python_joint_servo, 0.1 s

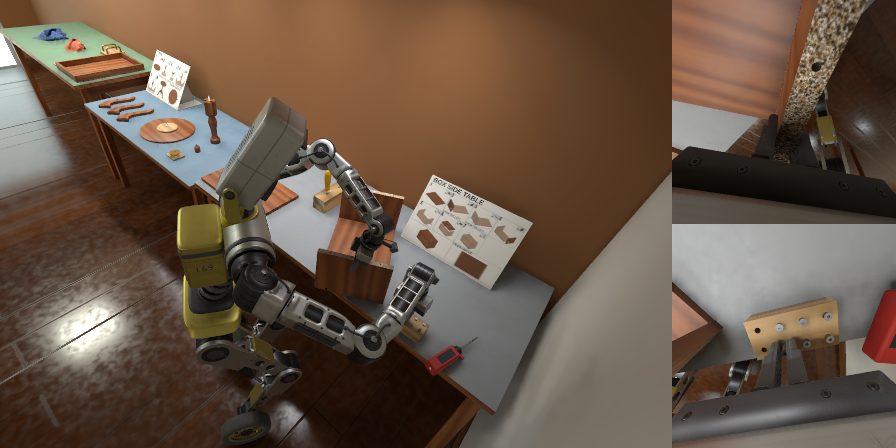R joints 67 36 -68 77 -110 93 5, 527 -220 811, 1 0 -100, 53 -85 0, 9. L joints 115 -8 -125 75 -43 77 32, 391 -44 898, -24 14 -96, -51 -86 0, 18. Torso joints 348. Base. Camera 17 -752 1780, 28 69 -66, 95 -30 9
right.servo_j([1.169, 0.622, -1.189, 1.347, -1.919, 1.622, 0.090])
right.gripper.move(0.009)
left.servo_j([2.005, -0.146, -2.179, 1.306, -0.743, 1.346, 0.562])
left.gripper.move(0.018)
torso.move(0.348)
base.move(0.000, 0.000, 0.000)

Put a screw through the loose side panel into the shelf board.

right.servo_j([1.213, 0.647, -1.159, 1.409, -1.878, 1.677, 0.106])
right.gripper.move(0.008)
left.servo_j([2.007, -0.150, -2.179, 1.302, -0.744, 1.352, 0.564])
left.gripper.move(0.000)
